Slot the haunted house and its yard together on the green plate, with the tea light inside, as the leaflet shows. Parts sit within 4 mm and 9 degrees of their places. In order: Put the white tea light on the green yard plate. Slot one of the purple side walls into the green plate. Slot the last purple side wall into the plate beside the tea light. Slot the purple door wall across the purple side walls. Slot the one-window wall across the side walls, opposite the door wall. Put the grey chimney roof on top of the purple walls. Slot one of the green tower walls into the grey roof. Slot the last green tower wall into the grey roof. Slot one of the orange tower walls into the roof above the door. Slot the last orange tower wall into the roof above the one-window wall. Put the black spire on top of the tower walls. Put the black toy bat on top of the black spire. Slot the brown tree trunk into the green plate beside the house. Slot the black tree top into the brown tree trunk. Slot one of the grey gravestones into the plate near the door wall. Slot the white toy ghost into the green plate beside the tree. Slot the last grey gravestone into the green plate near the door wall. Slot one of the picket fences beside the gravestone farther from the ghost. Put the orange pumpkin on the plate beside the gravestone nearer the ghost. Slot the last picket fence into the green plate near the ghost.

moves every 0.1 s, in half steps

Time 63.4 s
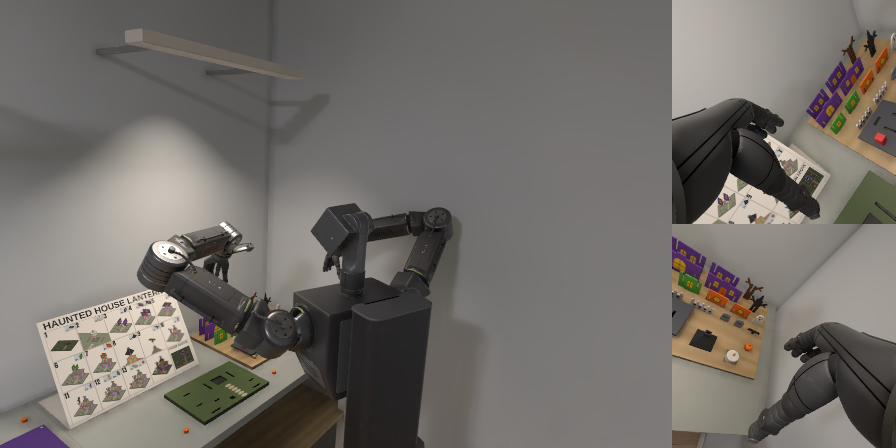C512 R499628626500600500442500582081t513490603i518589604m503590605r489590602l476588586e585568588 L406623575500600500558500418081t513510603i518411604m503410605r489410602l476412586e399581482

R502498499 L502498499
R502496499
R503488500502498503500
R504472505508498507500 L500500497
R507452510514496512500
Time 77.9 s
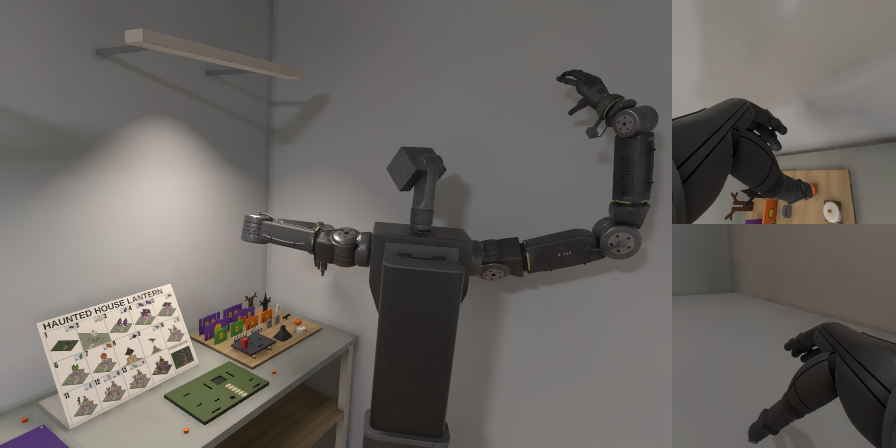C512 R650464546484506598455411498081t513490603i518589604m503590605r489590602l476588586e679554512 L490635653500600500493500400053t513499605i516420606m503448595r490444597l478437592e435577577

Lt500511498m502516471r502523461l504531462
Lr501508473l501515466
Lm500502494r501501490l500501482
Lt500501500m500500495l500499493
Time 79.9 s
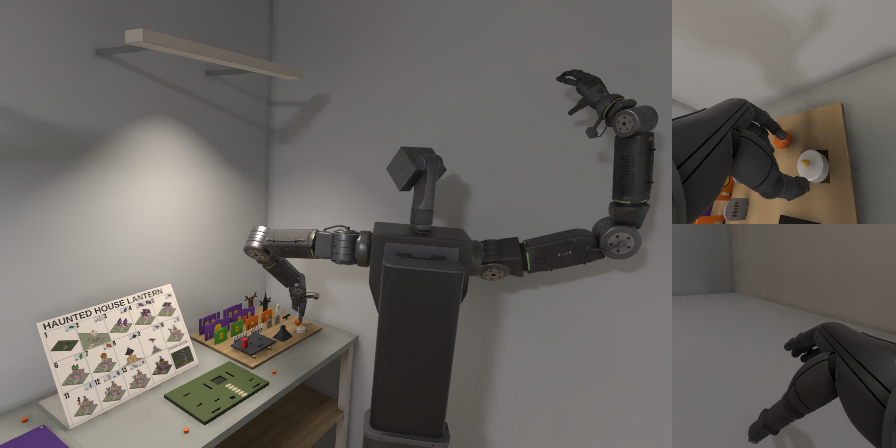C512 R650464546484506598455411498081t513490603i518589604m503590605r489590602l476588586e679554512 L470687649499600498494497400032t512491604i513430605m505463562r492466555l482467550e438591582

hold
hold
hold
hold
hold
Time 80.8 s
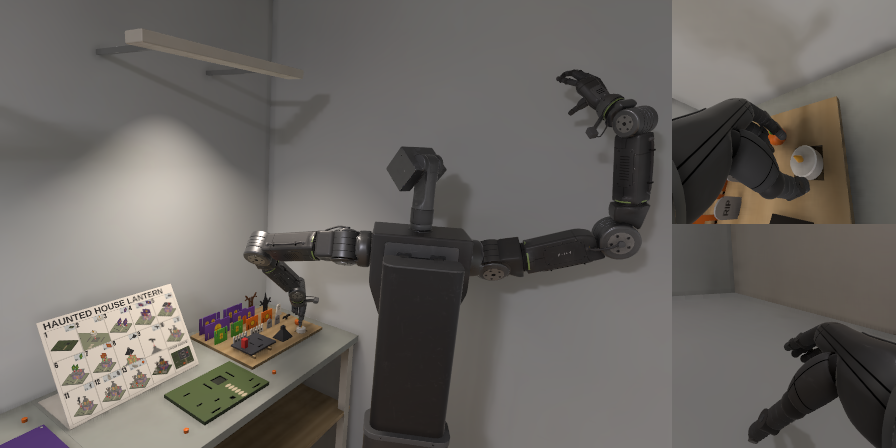C512 R650464546484506598455411498081t513490603i518589604m503590605r489590602l476588586e679554512 L470689649500600498494498400032t512491604i513430605m505463562r492466555l482467550e438595580

Le496530473
Le497532475
Le499534473
Le499532473
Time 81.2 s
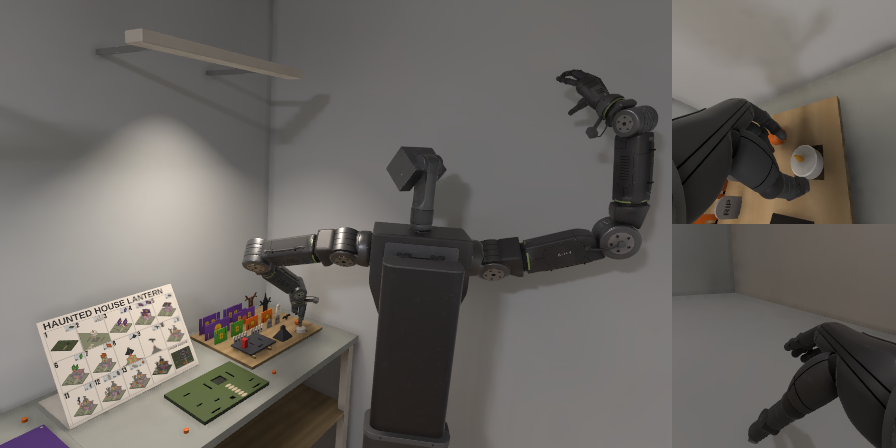C512 R650464546484506598455411498081t513490603i518589604m503590605r489590602l476588586e679554512 L470689649499600498494498400032t512491604i513430605m505463562r492466555l482467550e437600575

Le500532474
Le502538471
Le505542467
L500500500e508548465
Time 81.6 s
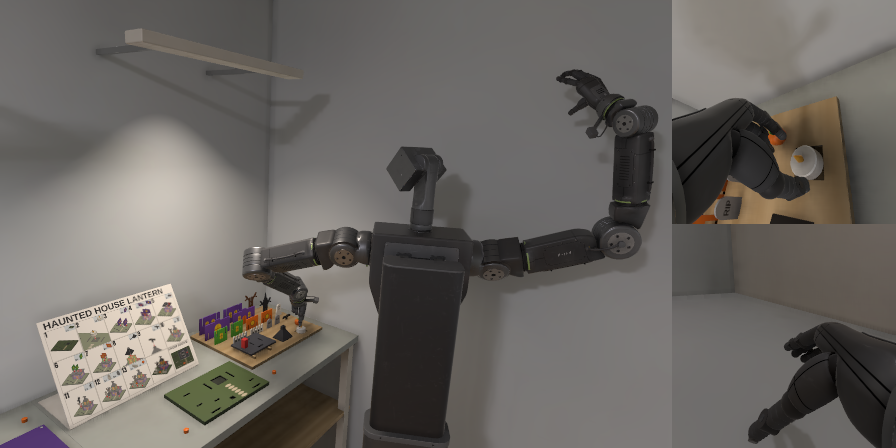C512 R650464546484506598455411498081t513490603i518589604m503590605r489590602l476588586e679554512 L470689649500600498494498400032t512491604i513430605m505463562r492466555l482467550e437606570

Le511552462
Le517562459
Le525572454
Le534582451
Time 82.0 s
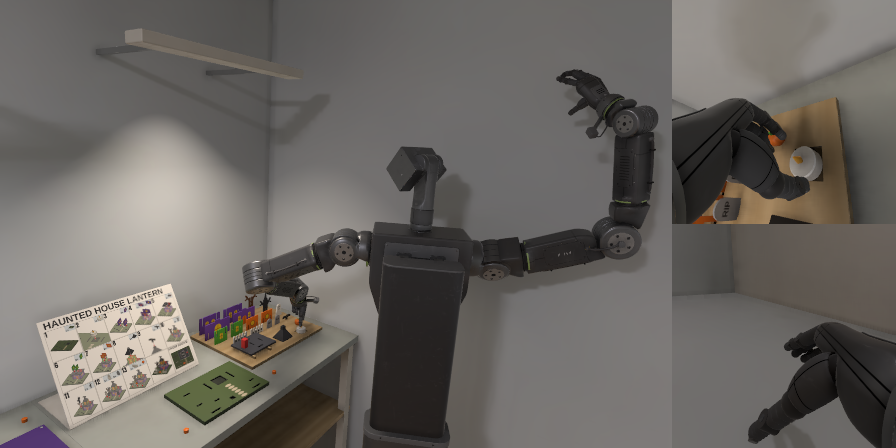C512 R650464546484506598455411498081t513490603i518589604m503590605r489590602l476588586e679554512 L470689649500600498494498400032t512491604i513430605m505463562r492466555l482467550e440616564

Le547590450
Le562596452
Le571594458
L498500496e556568472
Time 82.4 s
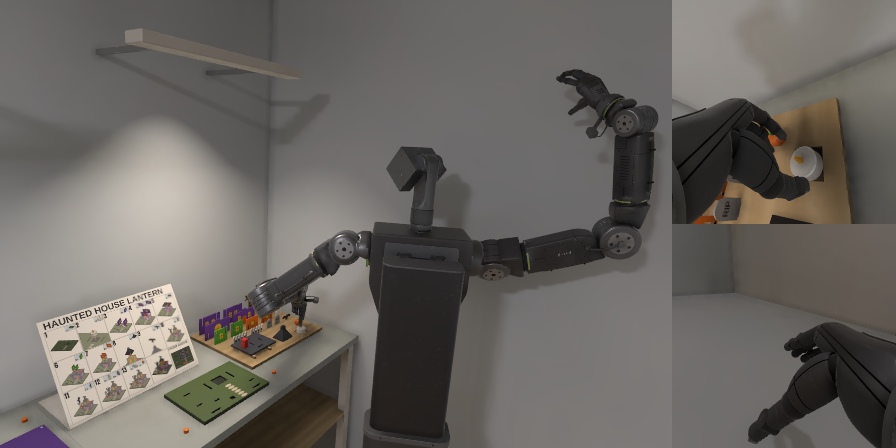C512 R650464546484506598455411498081t513490603i518589604m503590605r489590602l476588586e679554512 L470689649500600498494498400032t512491604i513430605m505463562r492466555l482467550e449631556

hold
hold
hold
hold
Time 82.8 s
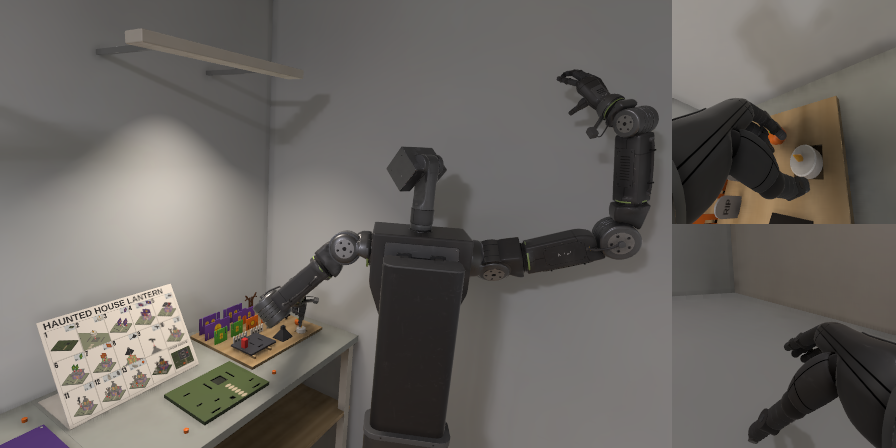C512 R650464546484506598455411498081t513490603i518589604m503590605r489590602l476588586e679554512 L470689649500600498494498400032t512491604i513430605m505463562r492466555l482467550e453635554

hold
L499508502
L499518502498500499500
L497530501
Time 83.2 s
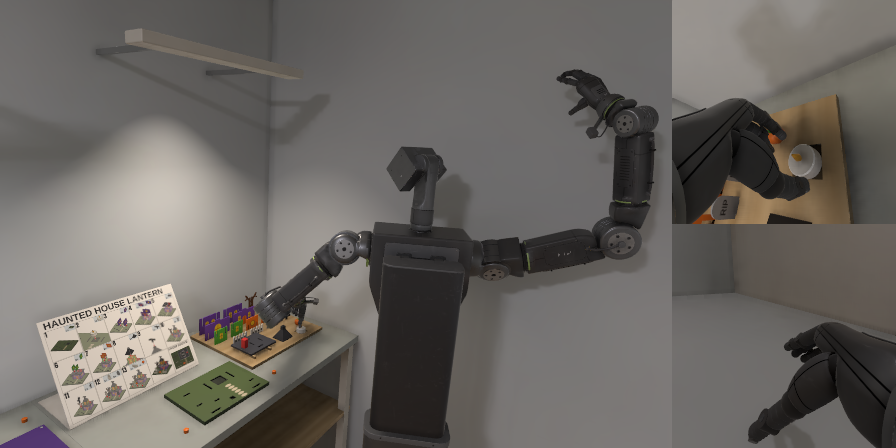C512 R651464546484506598455411498081t513490603i518589604m503590605r489590602l476588586e679554512 L470691649500600498494498400032t512491604i513430605m505463562r492466555l482467550e453636554

L497536501498500499500t500496500i499503500
L497534501t500494500i499505500
L500524500i500505500
L500514500t500495500i500505500
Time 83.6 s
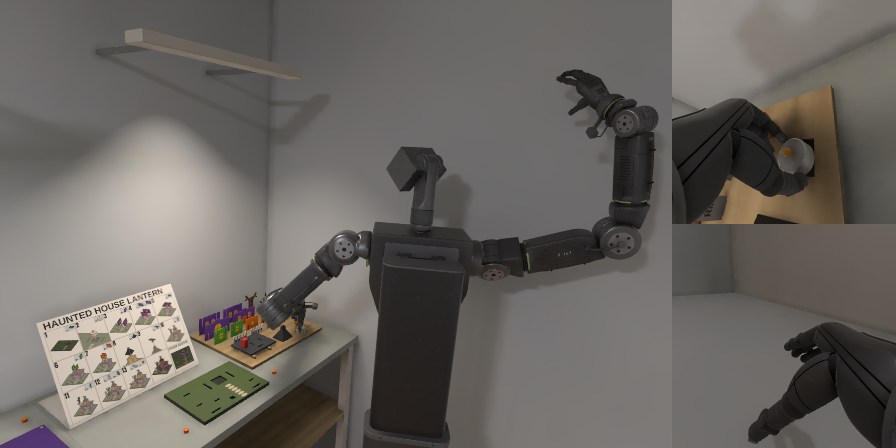C512 R650464546484506598455411498081t513490603i518589604m503590605r489590602l476588586e679554512 L469696649500600497494497400025t512486604i512434605m505463562r492466555l482467550e455637555

Lt500496500i500505500
Lt500496500i500505500
Lt500499500i500502500
Lt500496499i501506499m500500498r500500499l500500499
L499494497m500500497r500500497l500500498
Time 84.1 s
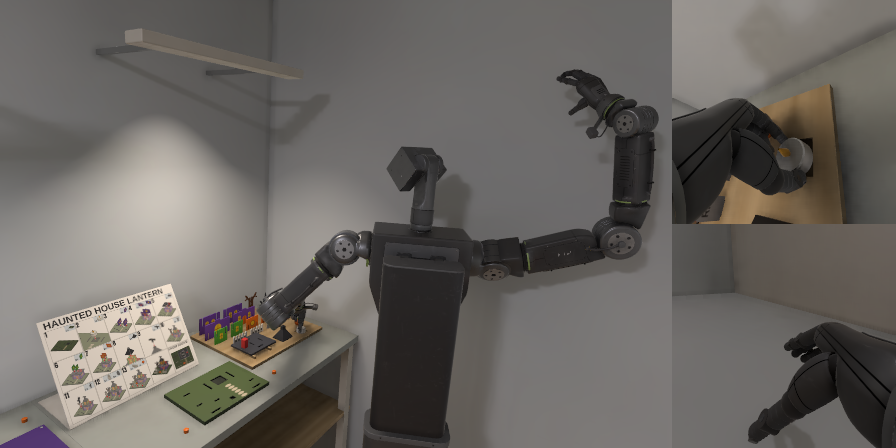C512 R651464546484506598455411498081t513490603i518589604m503590605r489590602l476588586e679554512 L470697649500600498494498400022t513484604i512437605m505463562r492466555l482467550e455638555

L499480494t501494499i501507499
L498464489m500500497l501500498
L494452465m500500497r500500498l501500498
L488448435r500500498
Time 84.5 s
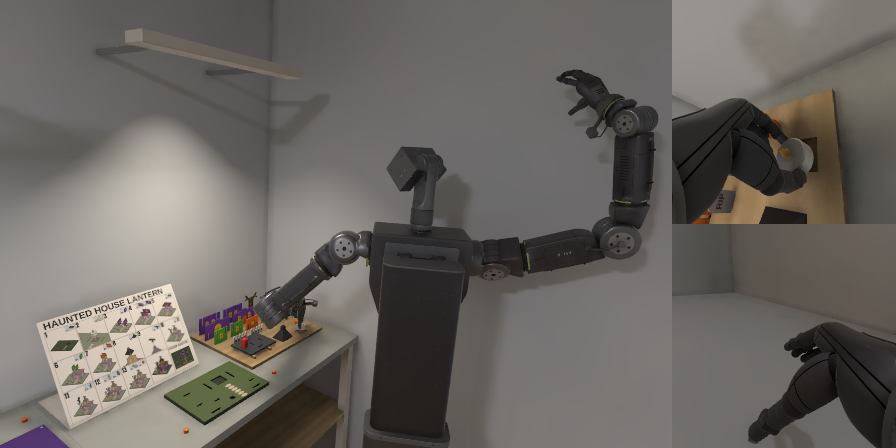C512 R651464546484506598455411498081t513490603i518589604m503590605r489590602l476588586e679554512 L469691646500600498494498400021t513484604i513438605m505463558r492466552l482467547e453636553

L481452401m500500498l500500498
L475460381503500499500
L468470369
L461476365r500499499l500499499
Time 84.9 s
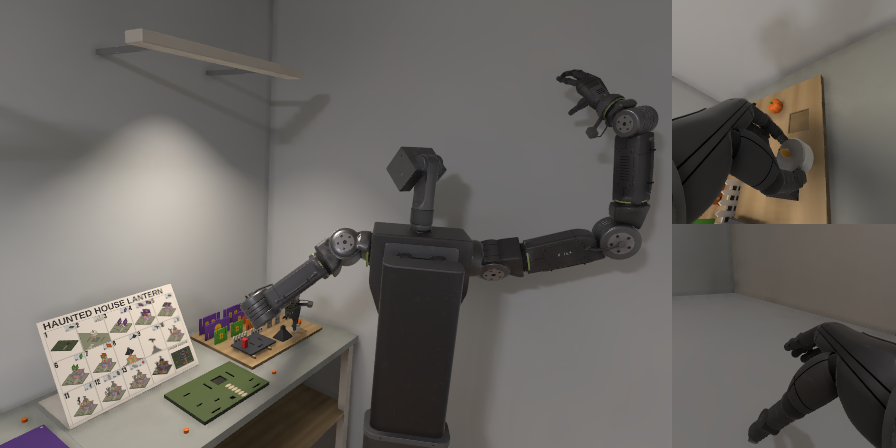C512 R650464546484506598455411498081t513490603i518589604m503590605r489590602l476588586e679554512 L465685627500600499494499400021t513484604i513438605m505463556r492466551l482467546e447627535

L454484365
L449488366500500500500e517438371
L439492370e540454373
L434496371502500501500e558464378
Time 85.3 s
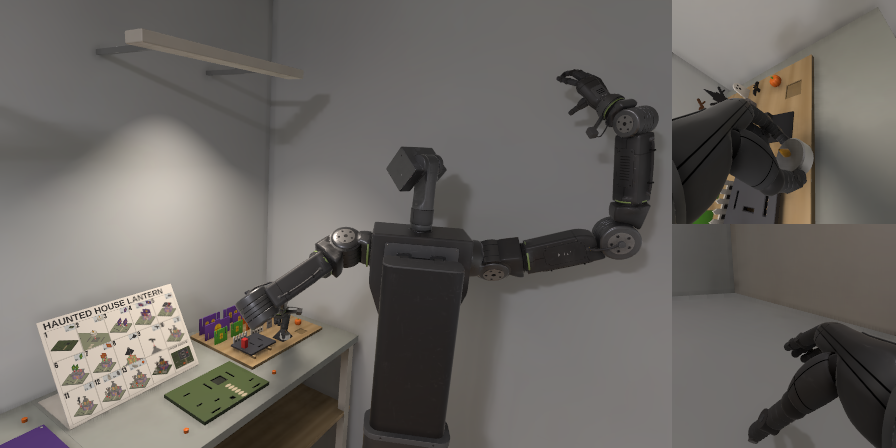C512 R650464546484506598455411498081t513490603i518589604m503590605r489590602l476588586e679554512 L456682605501600500494500400021t513484604i513438605m505463556r492465550l482466545e449617514

L424500374e565472392
L420502377e570480407
L414506382502500501500e575496425
L411508387e578516443
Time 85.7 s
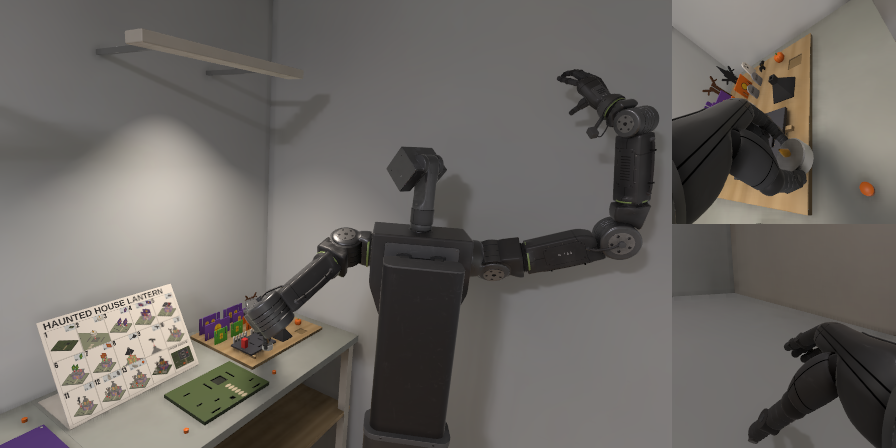C512 R650464545484506598455411498081t513490603i518589604m503590605r489590602l476588586e679554512 L445683587501600501494501400021t513484604i513438605m505463556r492465550l482466545e460614497

L407512394e575536465
L403514399502502501500e568554487
L400520404e554564509
L398524407e535568530
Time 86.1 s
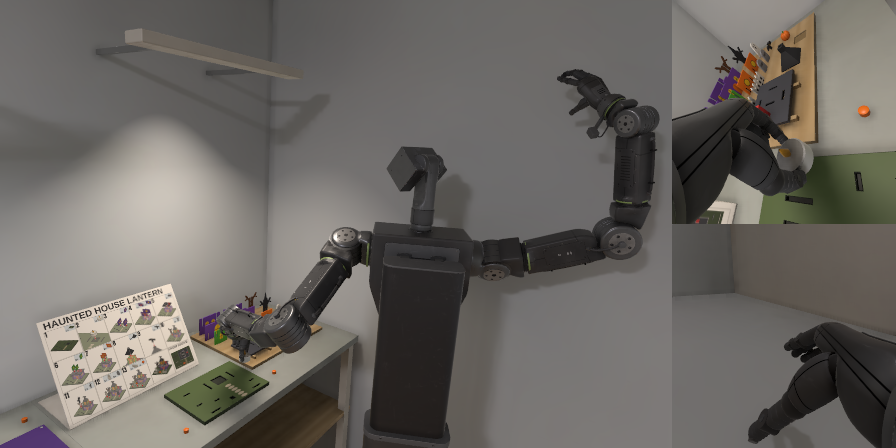C512 R651464545484506598455411498081t513490603i518589604m503590605r489590602l476588586e679554512 L428685569500600502493502400021t513484604i513438605m505463556r492465550l482466545e472621493

L403532418500500500500e512558541
L413538432500500500500
L437542454
L458540473
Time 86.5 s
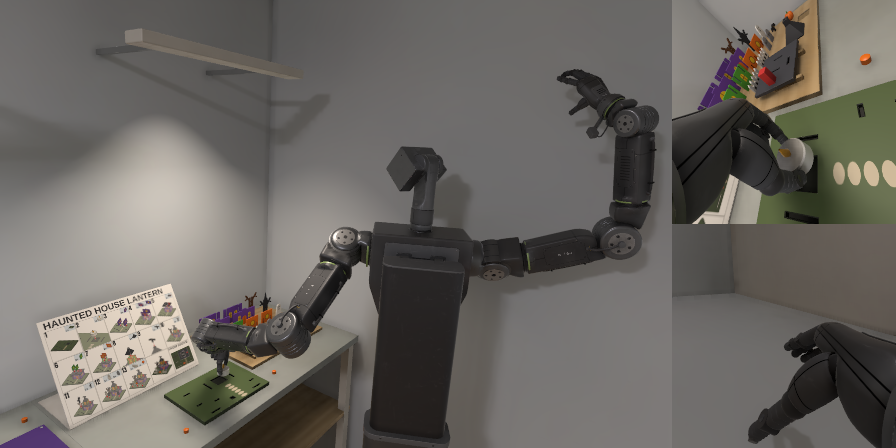C512 R650464545483506598455411498081t513490603i518589604m503590605r489590602l476588586e679554512 L414690557500600503493504400021t513484604i513438605m505463556r492465550l482466545e472629500

L479528489
hold
hold
hold
hold
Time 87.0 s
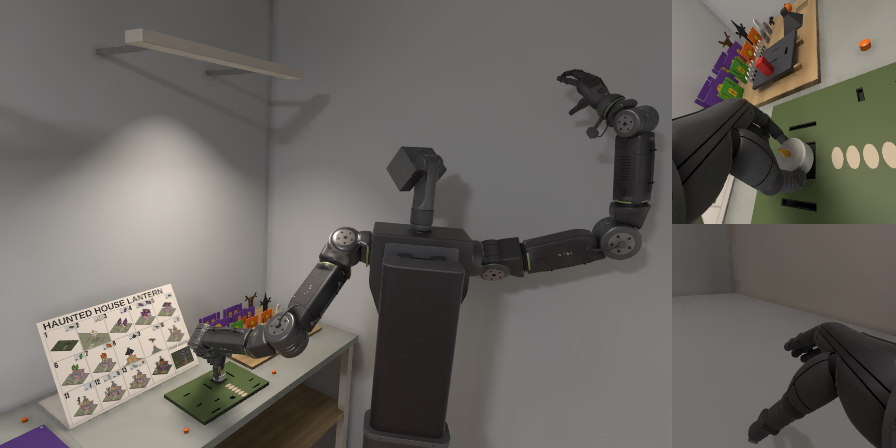C512 R650464545484506598455411498081t513490603i518589604m503590605r489590602l476588586e679554512 L411694555500600503493503400021t513484604i513438605m505463556r492465550l482466545e470630502

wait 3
L501502503
L499502504
hold
hold
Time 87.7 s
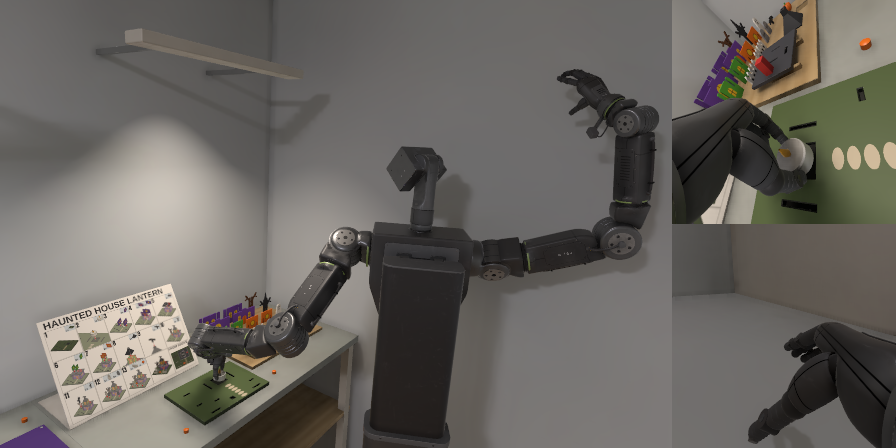C512 R650464545484506598455411498081t513490603i518589604m503590605r489590602l476588586e679554512 L411694555500600503493503400021t513484604i513438605m505463556r492465550l482466545e470630502

hold
L498502503
L498504503
L497508505500502500500
L498510503
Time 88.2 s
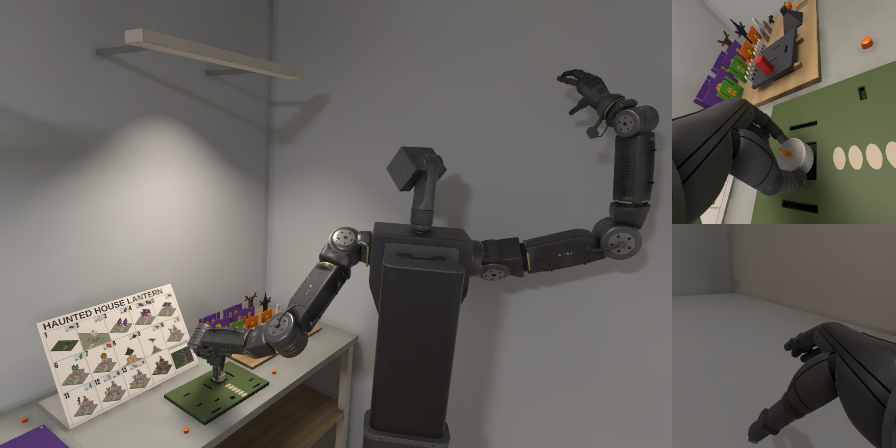C512 R650464545484506598455411498081t513490603i518589604m503590605r489590602l476588586e679554512 L411694556500600503493503400021t513484604i513438605m505463556r492465550l482466545e470630503

L498512503
L499514502
L501512503
L502510501
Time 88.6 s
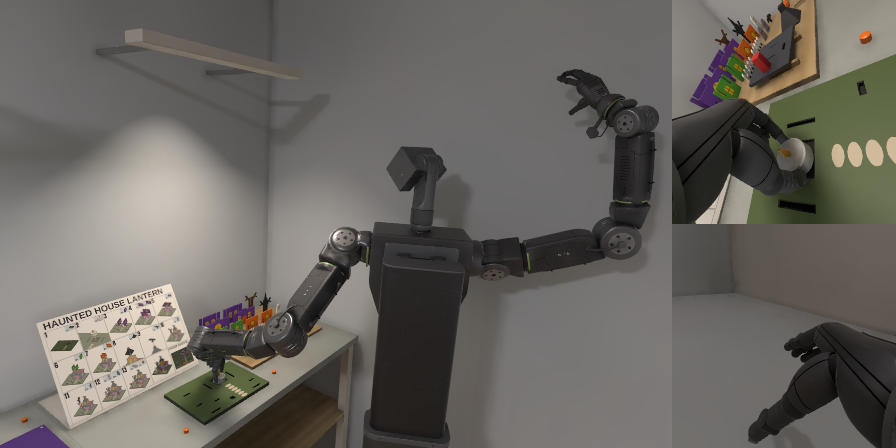C512 R650464545484506598455411498081t513490603i518589604m503590605r489590602l476588586e679554512 L410697556500600503492503400021t513484604i513438605m505463556r492465550l482466545e469631504

hold
L500504500
hold
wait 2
L499500502t500497500i500503500
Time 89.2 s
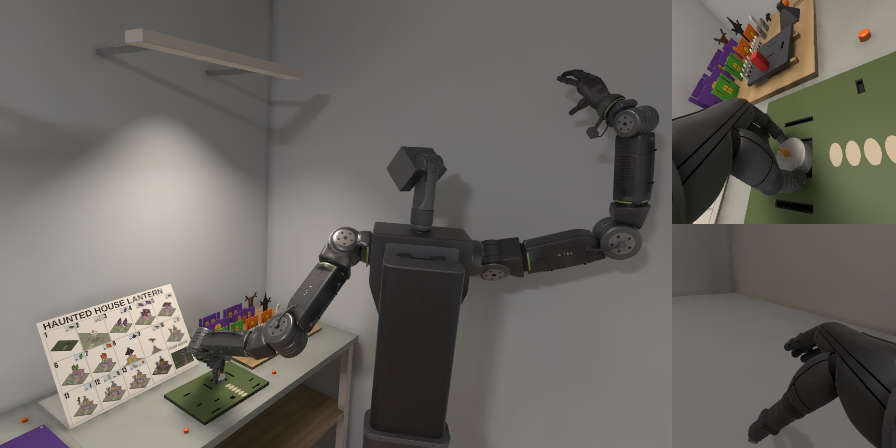C512 R650464545484506598455411498081t513490603i518589604m503590605r489590602l476588586e679554512 L410697556500600503492503400022t513485604i513438605m505463556r492465550l482466545e469631504

Lt500501500i500501500
L499498502i500499500
Lt500502500i500498500
Lt500502500i500497500
L502498501t500503500i500497500
L502496501t500505500i500495500m500500502r500500502l500500501
